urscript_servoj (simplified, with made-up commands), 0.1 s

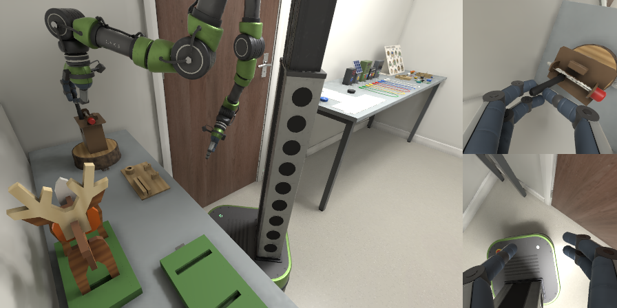R joints 40 -9 35 55 -59 4, 230 -201 652, 32 5 -95, -7 -99 -7, 70, tips 0 -44 145, 12 43 146, -12 43 146. L joints -2 13 93 0 -106 -25, 618 161 1040, 57 -30 -77, -68 35 -64, 2, tips 0 12 144, 12 -14 147, -12 1 143. Torso joints 816. Base. Camera 49 871 1312, 5 -85 -52, -99 -9 5
right: servoj([0.6957, -0.1562, 0.6100, 0.9677, -1.0263, 0.0691])
right: rq_move(114)
right: set_thumb([0.000, -0.044, 0.145])
right: set_index([0.012, 0.043, 0.146])
right: set_middle([-0.012, 0.043, 0.146])
left: servoj([-0.0397, 0.2208, 1.6263, 0.0022, -1.8494, -0.4346])
left: rq_move(252)
left: set_thumb([0.000, 0.012, 0.144])
left: set_index([0.012, -0.014, 0.147])
left: set_middle([-0.012, 0.001, 0.143])
set_torso([0.816])
set_base([0.000, 0.000, 0.0000])

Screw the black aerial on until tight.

right: servoj([0.6944, -0.1556, 0.6095, 0.9684, -1.0258, 0.0698])
right: rq_move(113)
left: servoj([0.0379, 0.3367, 1.4644, -0.0004, -1.8048, -1.1235])
left: rq_move(255)
left: set_thumb([0.000, 0.004, 0.140])
left: set_index([0.012, 0.000, 0.141])
left: set_middle([-0.012, 0.003, 0.142])
set_base([0.000, 0.000, -0.0002])
